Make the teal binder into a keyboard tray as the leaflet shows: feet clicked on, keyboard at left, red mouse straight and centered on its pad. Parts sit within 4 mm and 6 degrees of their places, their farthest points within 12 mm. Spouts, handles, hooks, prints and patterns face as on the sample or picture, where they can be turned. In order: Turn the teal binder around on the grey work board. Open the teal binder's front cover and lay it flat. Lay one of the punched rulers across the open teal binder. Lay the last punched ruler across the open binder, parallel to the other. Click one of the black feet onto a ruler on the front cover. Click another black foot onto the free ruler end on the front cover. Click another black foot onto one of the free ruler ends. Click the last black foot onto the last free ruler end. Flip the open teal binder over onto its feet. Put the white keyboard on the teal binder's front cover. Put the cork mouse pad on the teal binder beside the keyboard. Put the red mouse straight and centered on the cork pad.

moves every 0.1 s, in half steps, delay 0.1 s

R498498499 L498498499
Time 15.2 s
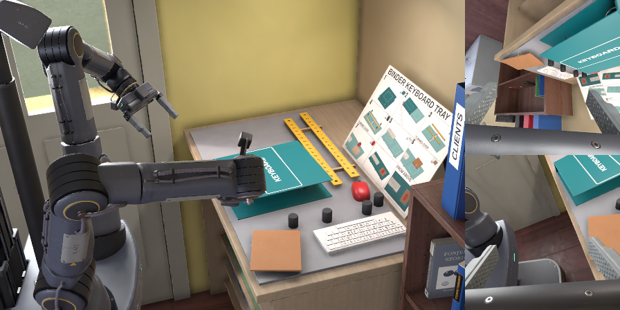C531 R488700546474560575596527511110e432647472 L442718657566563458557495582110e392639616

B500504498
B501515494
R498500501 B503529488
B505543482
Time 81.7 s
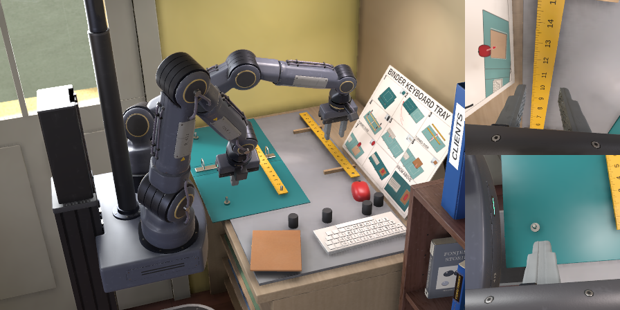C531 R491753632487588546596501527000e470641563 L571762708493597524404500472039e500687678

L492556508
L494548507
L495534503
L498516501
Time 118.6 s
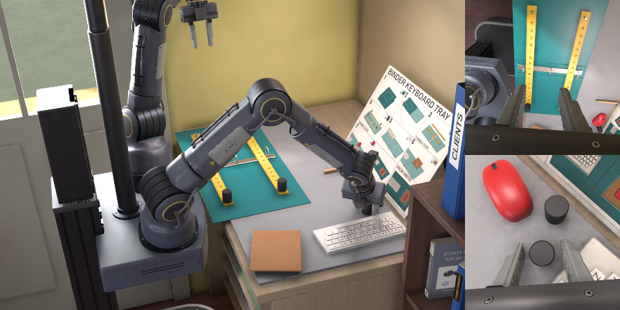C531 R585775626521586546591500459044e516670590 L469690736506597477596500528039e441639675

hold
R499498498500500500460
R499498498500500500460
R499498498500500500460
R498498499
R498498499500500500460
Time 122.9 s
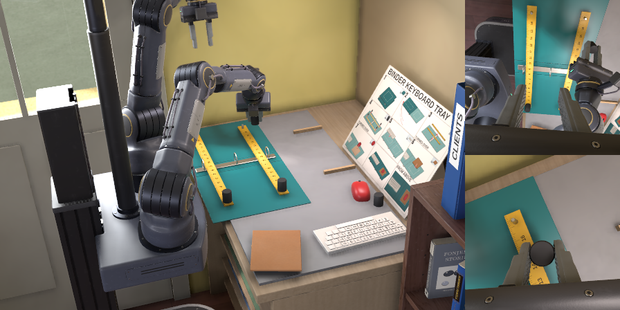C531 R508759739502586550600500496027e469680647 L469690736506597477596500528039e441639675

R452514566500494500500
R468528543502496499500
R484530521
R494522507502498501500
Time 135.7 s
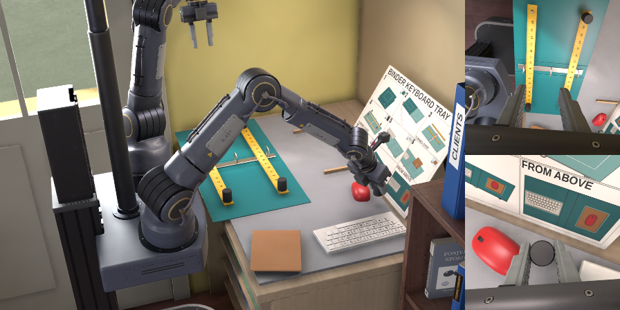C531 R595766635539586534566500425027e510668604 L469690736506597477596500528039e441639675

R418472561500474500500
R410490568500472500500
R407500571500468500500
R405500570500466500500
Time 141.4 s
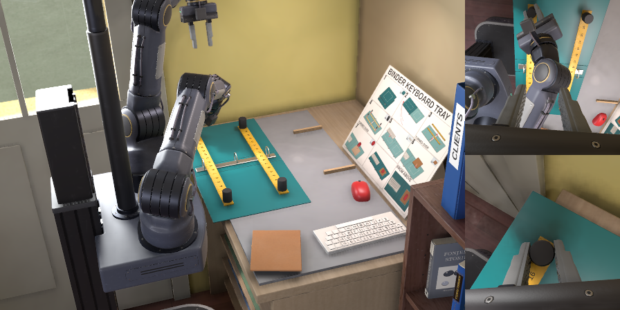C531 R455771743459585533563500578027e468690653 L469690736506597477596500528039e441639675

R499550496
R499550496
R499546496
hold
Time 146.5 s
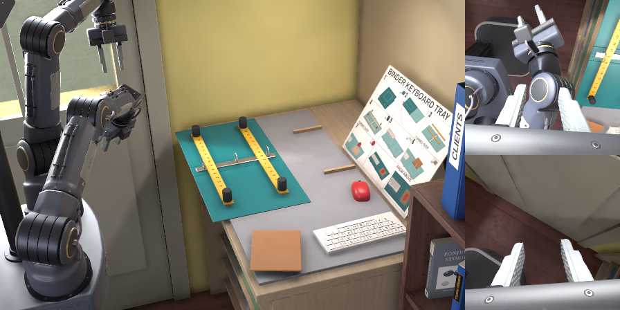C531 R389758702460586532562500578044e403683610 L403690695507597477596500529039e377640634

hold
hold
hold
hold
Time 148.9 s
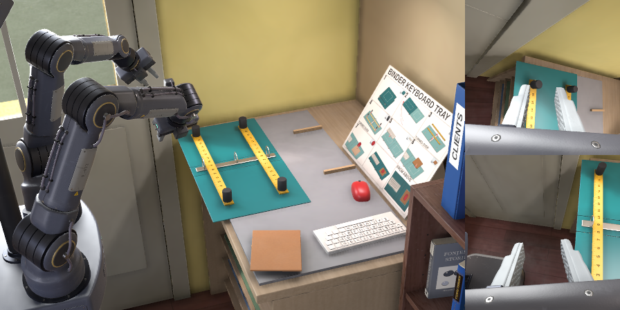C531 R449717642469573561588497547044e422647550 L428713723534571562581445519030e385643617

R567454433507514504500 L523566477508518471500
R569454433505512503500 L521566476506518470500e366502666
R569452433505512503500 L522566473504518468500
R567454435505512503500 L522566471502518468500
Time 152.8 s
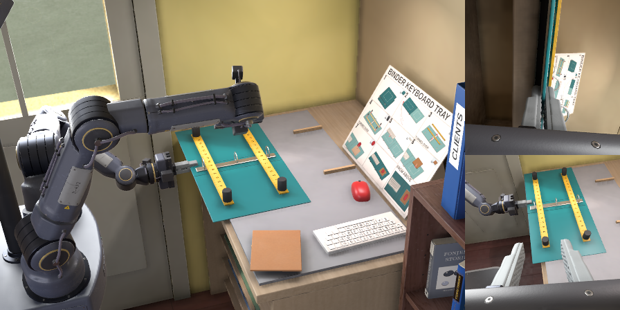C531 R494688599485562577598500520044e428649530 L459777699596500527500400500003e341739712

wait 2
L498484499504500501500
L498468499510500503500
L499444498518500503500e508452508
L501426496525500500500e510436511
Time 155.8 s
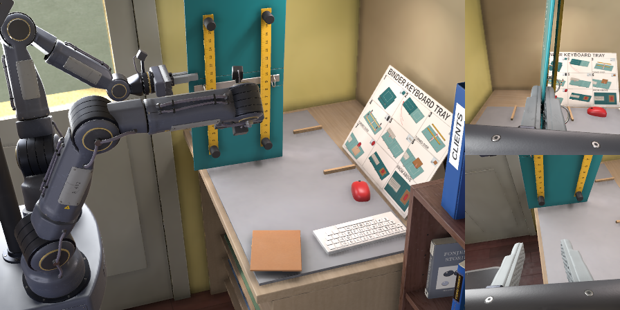C531 R494688599485561577598500520044e428649530 L467694689596501527527510404003e350644663

L508520486538502506500
L507528487536500505500
L507536487535500507500e518538567
L505542487537500510500e519546571
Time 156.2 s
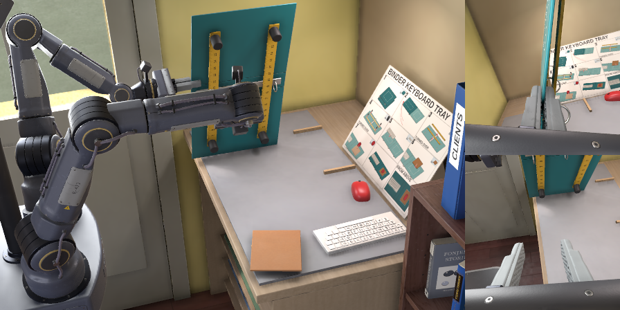C531 R494687599485561577598500520044e428649530 L469699687596499527525537411003e352650674

L505550487537498510500e524558583
L505558487537498508500e532574591
L507566489536500505500e536584590
L506570491535500507500e537590582
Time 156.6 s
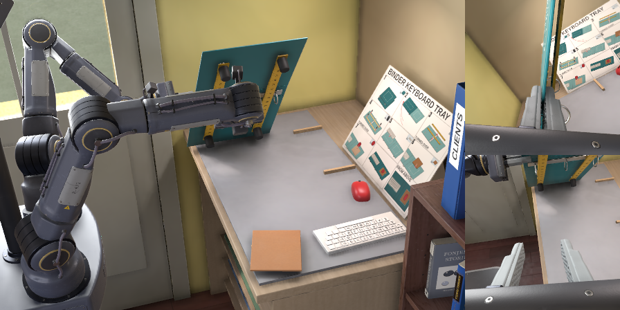C531 R494687599485561577598500520044e428649530 L471711684596500527521563425003e357661690

L505570489535500509500e536594569
L503568488535500509500e532596560
L503566488535500507500e527600555
L504566493535498507500e525602546
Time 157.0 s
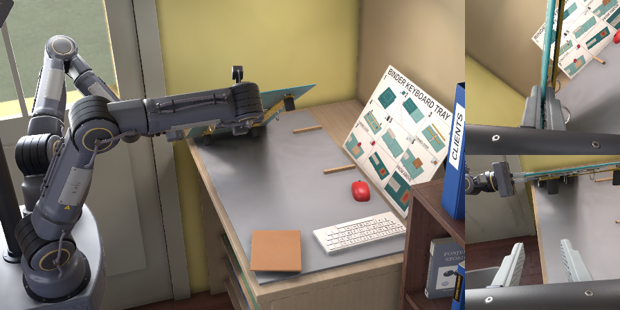C531 R494688599485562577598500520044e428648530 L472727683597500526515582445003e365680705

L503572495533496509500e523604539
L503578495535498509500e516610533
L502584494535498509500e507622529
L499584496533498507500e497626520
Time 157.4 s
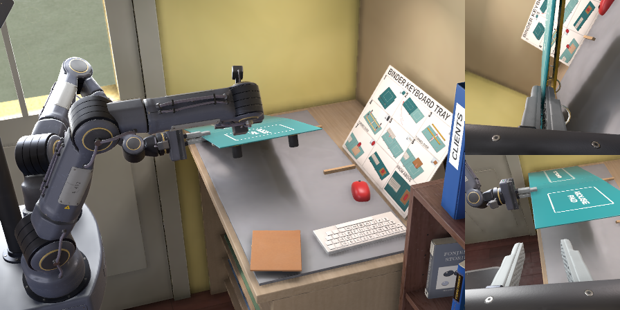C531 R494687599485562577598500520044e428648530 L473740681596500527510594466003e370702713

L499580498530498506500e504602509
L501568498526498505500e515564504
L501546498520498503500e517534498
L499532498512498501500e510524501
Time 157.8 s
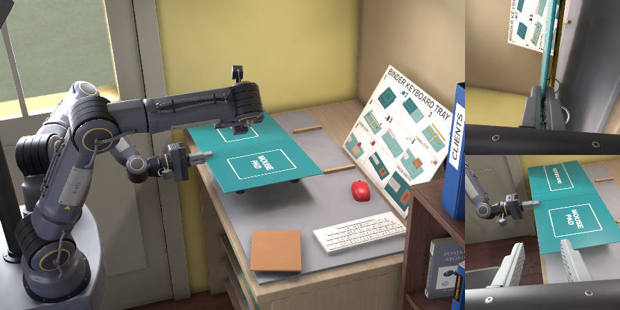C531 R494687599485562577598500520044e428649530 L474760681596500526502600493003e371722715

L499512498e504516501
Le500512500
hold
L498494499501500498500
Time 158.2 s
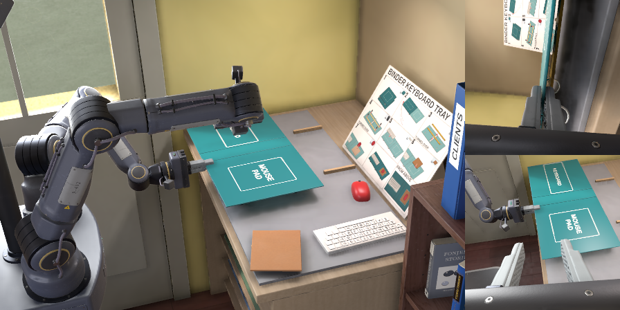C531 R494688599485562577598500520044e428649530 L474765681596500527501600499003e373725715

hold
L499498498502500501517
hold
hold
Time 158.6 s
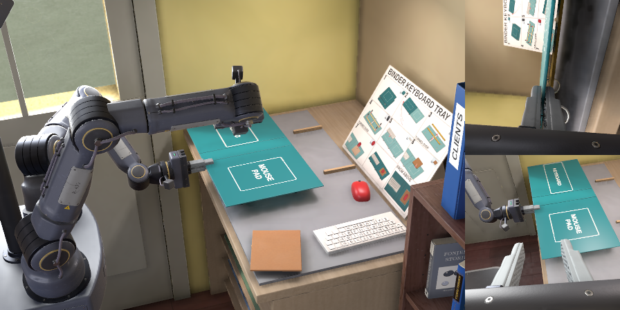C531 R494687599485562577598500520044e428649530 L474765681596500526500600500003e373724715

hold
hold
L498498499
hold
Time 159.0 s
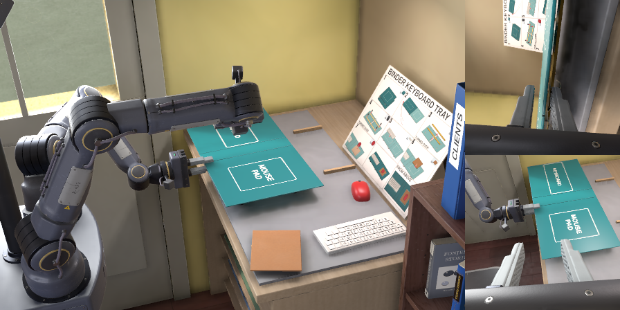C531 R494688599485562577598500520044e428649530 L474765681596500526500600500020e373725715

hold
hold
L487498495
L470496490
L450484485
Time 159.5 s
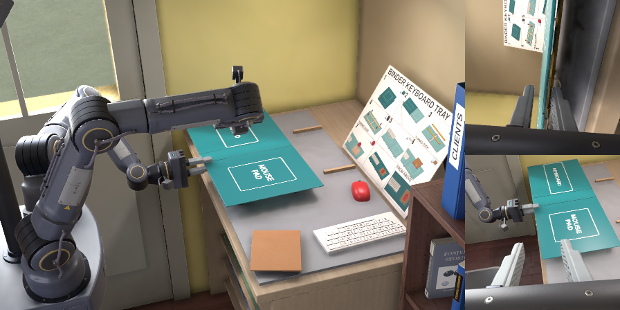C531 R494688599485562577598500520044e428649530 L473765681596500526500600500020e372725715

L442466483
L460438487
L485420494
L497430497
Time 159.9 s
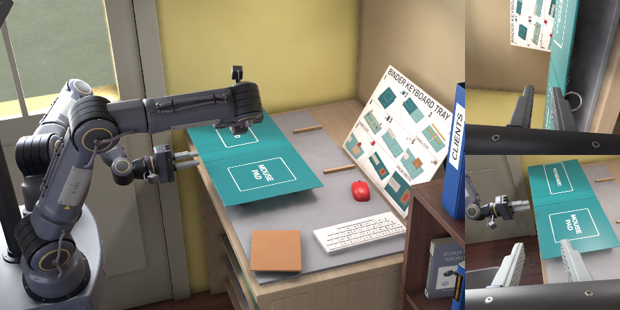C531 R494687599485562577598500520044e428649530 L463756678596500526500600500020e365719716

L499456498
L498478499
hold
hold
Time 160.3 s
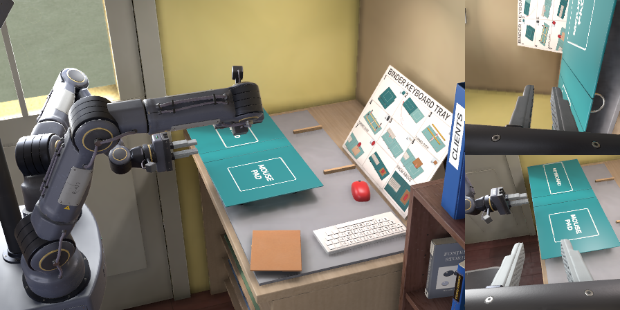C531 R494688599485562577598500520044e428649530 L463748678596500526500600500020e364709715

hold
B503500496
B510498485
B521495470
B532493454
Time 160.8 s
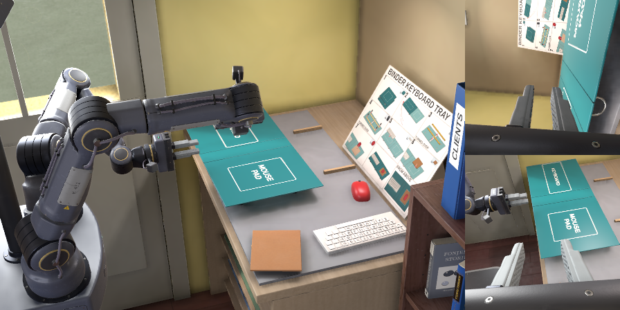C531 R494687598485562577598500519044e429649529 L464747677597500526500600500020e367709715

B540491442
B544489435
L497496497 B549487429
B549488429
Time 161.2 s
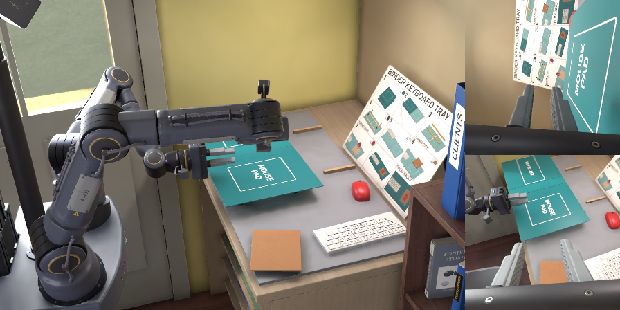C531 R513688575499562579600500502044e436649519 L496748658600500509500600500020e405709712

B545489433
B539490441
B532492452
B523495466
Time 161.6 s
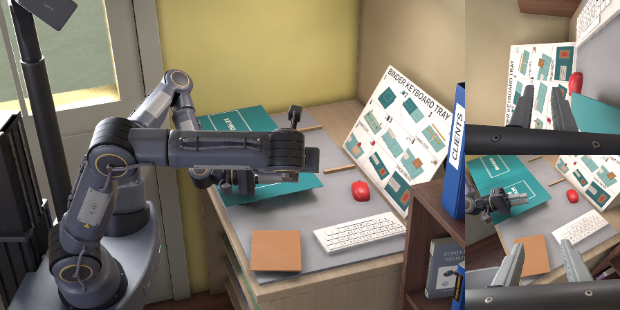C531 R529688544514561578598500482044e442649504 L530748629599500489500600500020e451709700

L498498501 B513498482
hold
hold
hold
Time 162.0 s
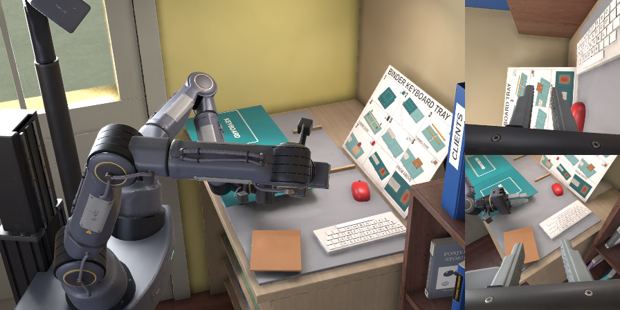C531 R533688533519561577597500476044e444648500 L539747618599500483500600500020e465709694

hold
hold
hold
hold
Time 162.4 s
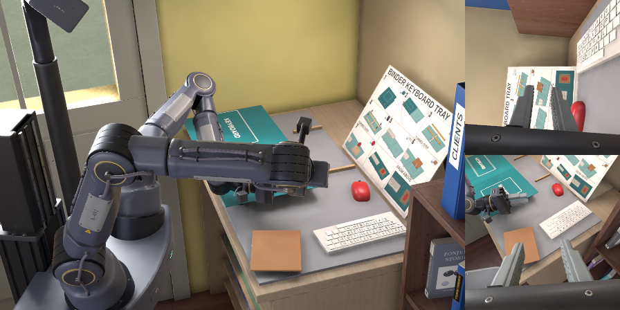C531 R533688534519562576597500476044e444649500 L539748618598500483500600500020e465709695

L497488503504500501540
L497474510510500503540
L496452522519500505540
L496434530527500509540
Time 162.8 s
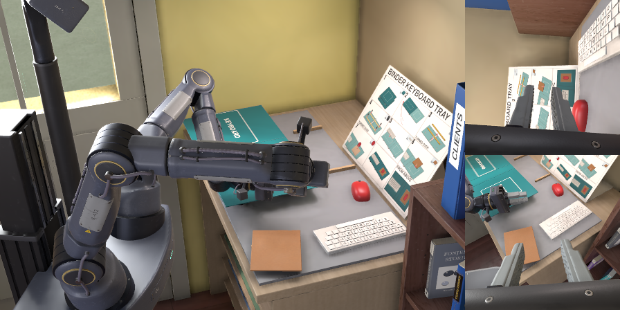C531 R533688534519562576597500476044e444649500 L539746619598501483500600502020e464704694

L496424532530502510540
L495422534532502512540
L496430530532500512540
L501434527534500513540
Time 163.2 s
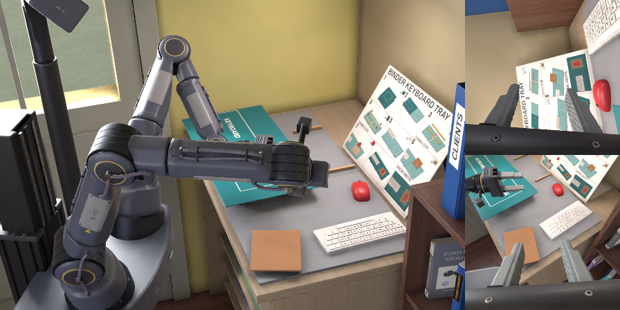C531 R533688534519562577597500476044e444649500 L539731627598512483492597525063e448672685

L505442522533500515533
L506450518531502516500
L510460511530502518500
L512470509530502520500
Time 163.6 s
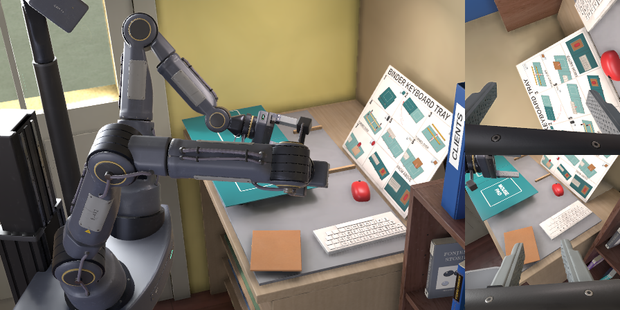C531 R533688534519562577597500476044e444649500 L539719631596524487484588544110e432648661

L515478504530502520500
L517486498529502522500
L520496493527502522500
L522504485526504521500
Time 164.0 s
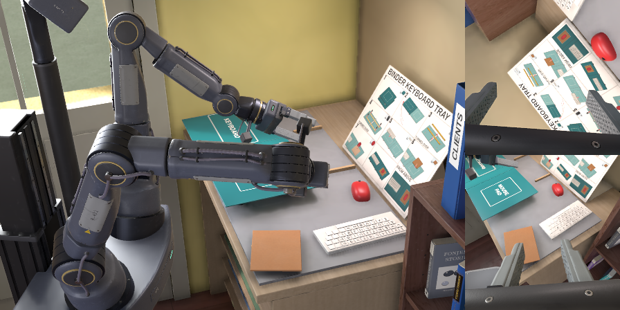C531 R533688534519561577597500476044e444649500 L543714632590543493471570565110e429640641

L526516480525504523500
L527524474524506525500
L531536467524508527500
L535546462522508526500
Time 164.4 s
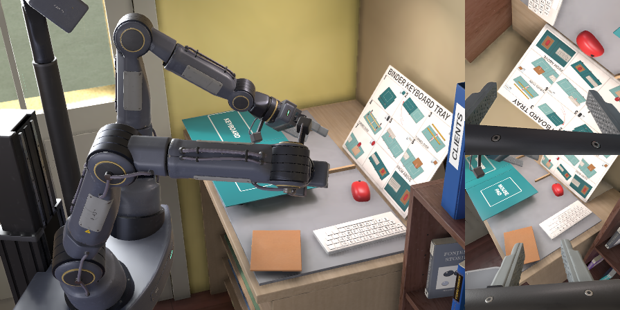C531 R533688534519561576597500476044e444649500 L549717628581558501463551578110e437639628

L538556456520508526500e577520435
L540564450518510525500e581528434
L542572443518512525500e586536438
L542578443518512525500e587544444
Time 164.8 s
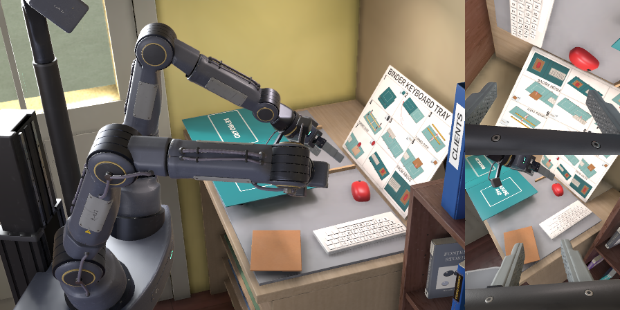C531 R533688534519561576597500476044e444649500 L558729619568573506460530587110e452643614

L541578445516512525500e583552449
L541576445514512524500e581558451
L538568448513512522500
L533562453513510520500
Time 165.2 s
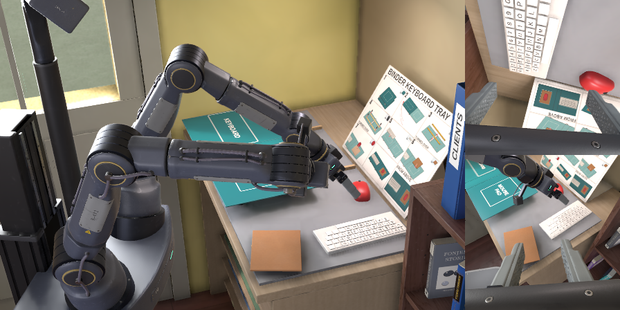C531 R533688533519561577597500476044e444649500 L567746606554583511464511593110e470653602

L523546467509508515500
L514528479506506508500
L506510493
L501500498500500500500
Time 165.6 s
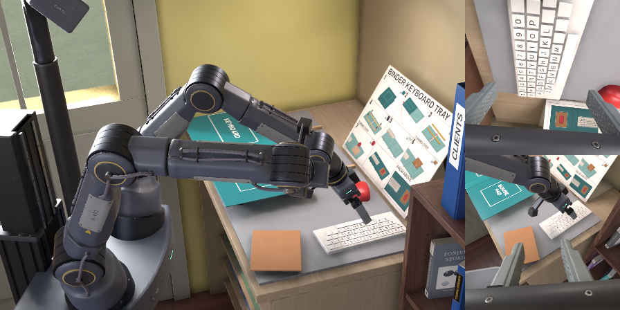C531 R533688533519561577597500476044e444648500 L573756599545588514469501595110e480663596

hold
hold
hold
L501508502
L507522506
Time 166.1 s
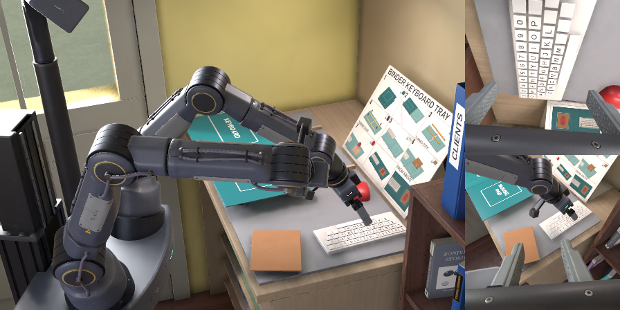C531 R533688533519561577597500476044e444649500 L573757598545588515469500595110e480664596

L514544508
L520558509
L514562508
L505554503
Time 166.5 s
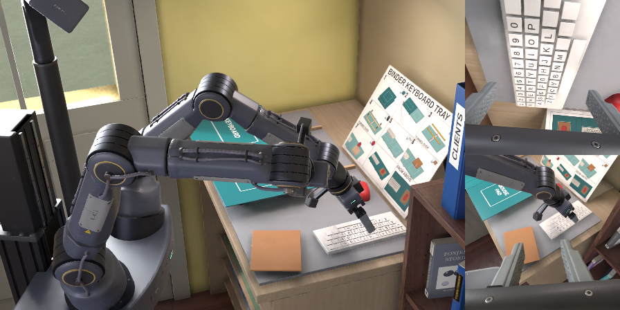C531 R533688533519561577597500476044e444649500 L576764599545588515469500595110e486669596

L499540502
L499528502
hold
L498504499
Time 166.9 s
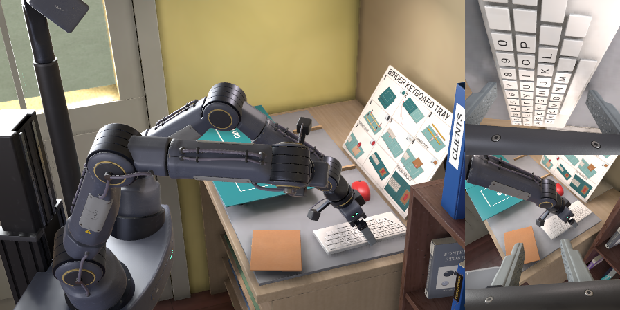C531 R533688533519561577597500476044e444648500 L577775600545588515469500595110e490674595

hold
hold
L499498502500500500482
hold
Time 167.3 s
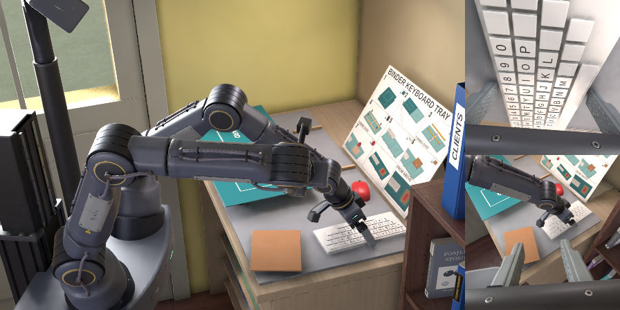C531 R533688533519561577597500476044e444648500 L577776600545588515469500595110e490675595

hold
L498498499
hold
hold
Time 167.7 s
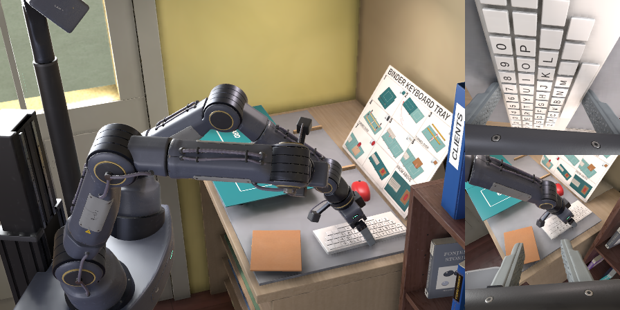C531 R533688533519561577597500476044e444648500 L577776600545588515469500595099e490675595

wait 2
L498488501500500500490e496498493
L498474501e491492496
L498450499e484478504
L497430503
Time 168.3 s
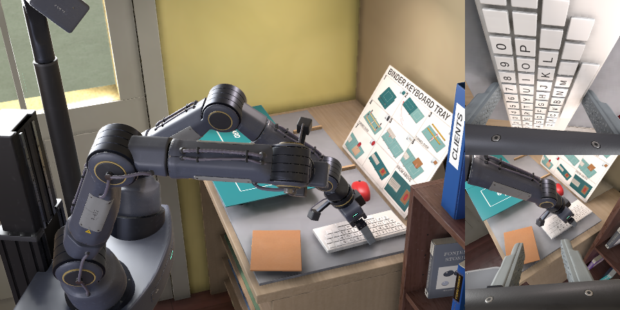C531 R533688533519561577597500476044e444649500 L577774600545588515469500595100e489674594

L488414515500494500500
L475412533500488500500
L456440557500478500500
L438470579500468500500
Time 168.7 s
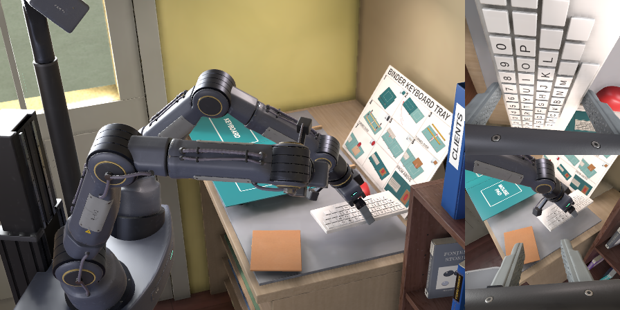C531 R533688533519561577597500476044e444648500 L575758603544588516465500594099e482665598

L431492591500464500500
L430498593500462500500e474480497
L430498593500462500500
L429498591502462501500
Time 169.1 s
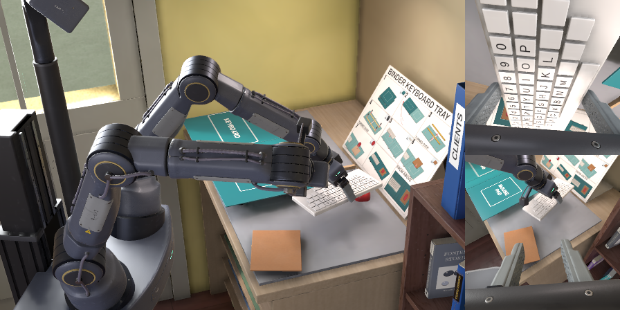C531 R533688534519561577597500476044e444649500 L562754621539588526443501582099e475658599

L431498590502462501500
L434498586500462500500
L432498588500462500500
L432498586500462500500e497496503
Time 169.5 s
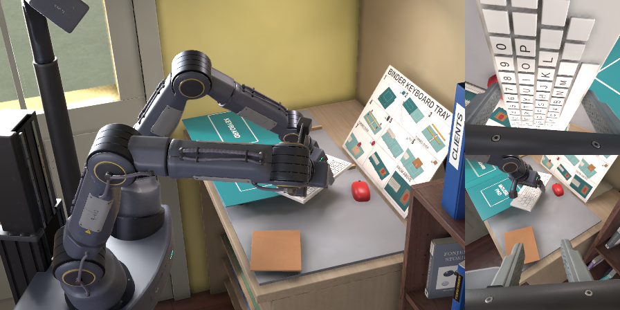C531 R533688533519561577597500476044e444649500 L549754638531588535424500566099e471654601

L432498588502462501500
L435498584502464501500
L432498586500462500500
L432496586500462500500
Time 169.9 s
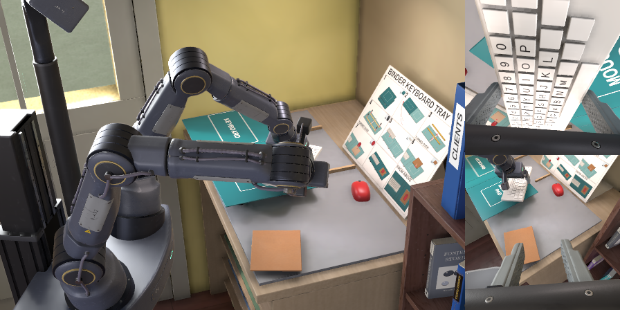C531 R533687534519561577597500476044e444648500 L535754657520588543409500542099e470653603

L432496586500462500500
L432498586500462500500
L432498588500464500500e518508527
L429498589502464501500e521510532
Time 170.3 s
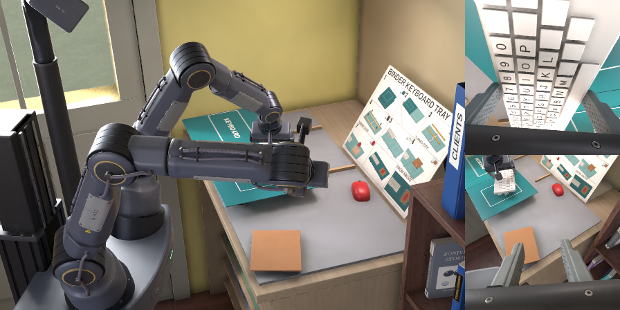C531 R533688534519561577597500476044e444648500 L520754678506589546401500511099e472653609

L430496587502464501500e519510540
L432496586500464500500e518510544
L442496574500470500500
L452498558500476500500
